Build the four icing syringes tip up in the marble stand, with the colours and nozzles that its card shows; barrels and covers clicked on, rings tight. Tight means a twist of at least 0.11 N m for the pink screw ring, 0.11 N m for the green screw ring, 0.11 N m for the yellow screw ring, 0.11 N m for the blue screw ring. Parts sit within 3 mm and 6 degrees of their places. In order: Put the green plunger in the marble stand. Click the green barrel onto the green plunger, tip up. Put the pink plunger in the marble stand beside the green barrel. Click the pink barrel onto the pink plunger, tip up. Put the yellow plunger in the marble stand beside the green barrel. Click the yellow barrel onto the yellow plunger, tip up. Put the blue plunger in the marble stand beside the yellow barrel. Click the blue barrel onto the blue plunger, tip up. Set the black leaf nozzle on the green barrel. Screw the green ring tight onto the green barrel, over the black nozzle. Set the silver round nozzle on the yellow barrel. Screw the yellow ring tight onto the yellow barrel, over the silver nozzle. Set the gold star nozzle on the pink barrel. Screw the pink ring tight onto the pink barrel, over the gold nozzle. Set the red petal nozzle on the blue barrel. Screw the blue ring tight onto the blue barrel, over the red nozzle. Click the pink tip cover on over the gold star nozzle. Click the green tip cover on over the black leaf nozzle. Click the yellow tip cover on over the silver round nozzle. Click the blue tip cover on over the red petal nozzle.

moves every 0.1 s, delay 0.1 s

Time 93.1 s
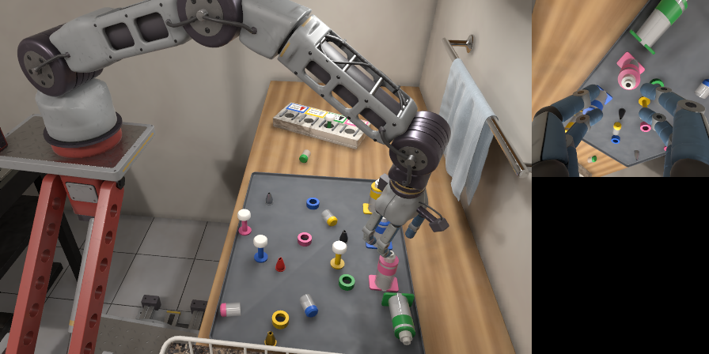C537 R562651400503598518416513447051t518467646i518533646m482533647r482467647e484548426

R502514440501540500500
R502524446502534500500
R501534459502525500500
R501535475501515500500
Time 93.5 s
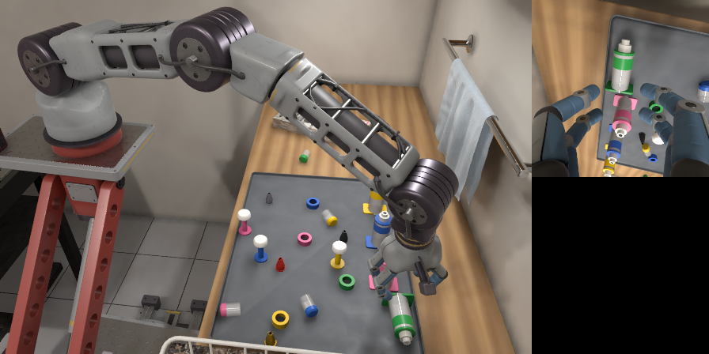C537 R563659377512598517401512496051t518467646i518533646m482533647r482467647e481561414

R500526488500507500500
R501514497
R500506499
hold
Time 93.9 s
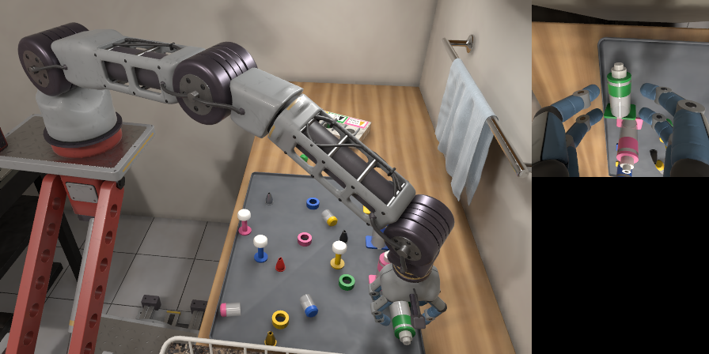C537 R563668372513598516401512506051t518467646i518533646m482533647r482467647e481573410

R500500500
hold
R501505501
R502515500
R503522500500500501500
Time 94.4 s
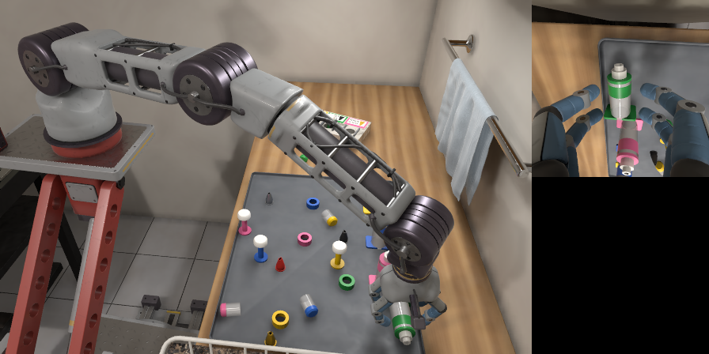C537 R563669372513598516401512506051t518467646i518533646m482533647r482467647e482574410

R504522500
R503516501
hold
R501502500
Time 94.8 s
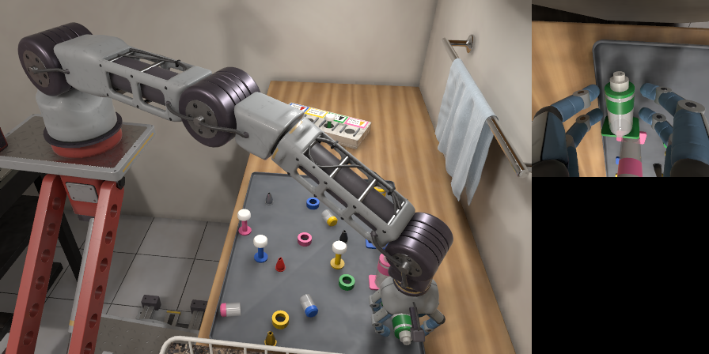C537 R565677372512598516401511506051t518467646i518533646m482533647r482467647e482584410

hold
R500500500
Rt500503500i500497500m500496500r500504500
Rt500504500i500495500m500495500r500506500
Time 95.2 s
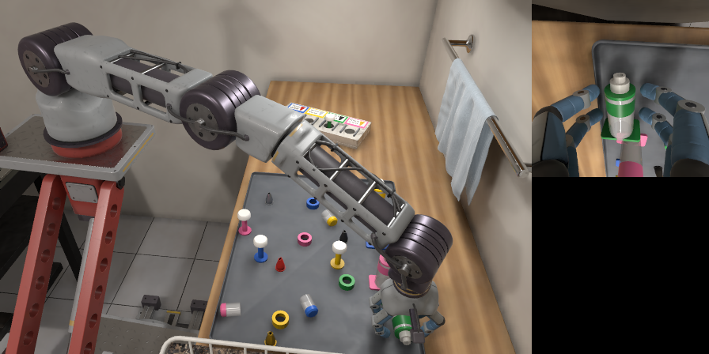C537 R565678372512598516401512506051t518467646i518533646m482533647r482467647e482585410

Rt500505500m500495500
Rt500504500i500495500m500495500r500506500
Rt500505500i500495500m500494500r500506500
Rt500504500i500495500m500494500r500506500
